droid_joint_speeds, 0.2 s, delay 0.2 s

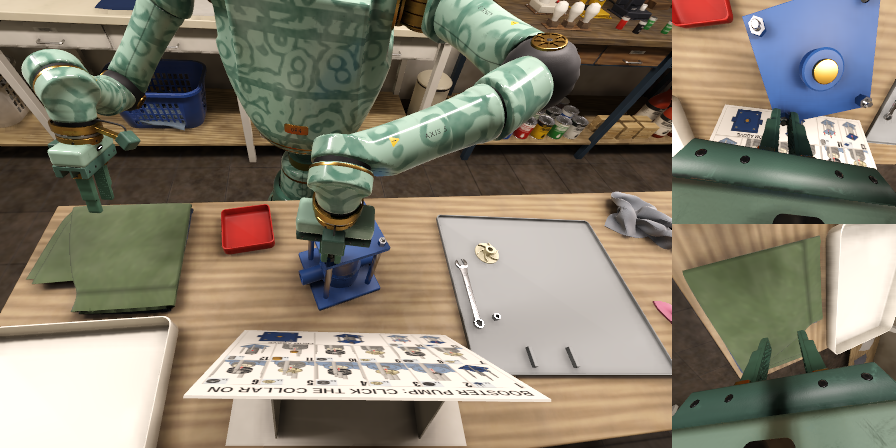R joints 22 35 -9 122 160 141 -134, 445 -315 172, 34 -2 -94, 91 25 33, 38. L joints 99 29 -106 92 121 -92 91, 494 138 191, -1 0 -100, -5 100 0, 12. Torso joints 390. Base. Camera 770 148 660, -59 -2 -81, -14 99 8

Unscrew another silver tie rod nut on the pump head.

[-0.01, 0.00, 0.01, 0.01, 0.00, 0.00, 0.00, 0.65, 0.25, -0.09, -0.35, 0.05, 0.06, 0.30, 1.92, 1.00, 0.000, 0.000, 0.000, 0.00]
